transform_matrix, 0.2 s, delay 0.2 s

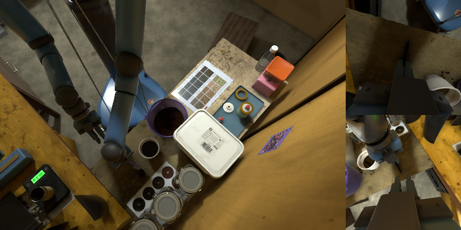R 456 -103 122, 61 20 -77, 26 -96 -4, 18. L 554 -36 24, 0 0 -100, -55 83 0, 6. Base. Camera 719 146 952, -32 9 -94, 28 96 0
right matrix: 0.748 0.261 0.611 0.456 0.173 -0.964 0.200 -0.103 0.641 -0.044 -0.766 0.122; gripper: 0.018
left matrix: -0.834 -0.552 -0.002 0.554 -0.552 0.834 -0.004 -0.036 0.004 -0.002 -1.000 0.024; gripper: 0.006
base: 0.000 0.000 0.000

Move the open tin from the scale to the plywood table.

right matrix: 0.785 -0.040 0.618 0.474 -0.274 -0.918 0.288 -0.140 0.556 -0.395 -0.731 0.151; gripper: 0.079
left matrix: -0.635 -0.770 0.070 0.545 -0.773 0.633 -0.040 -0.021 -0.014 -0.080 -0.997 0.096; gripper: 0.000
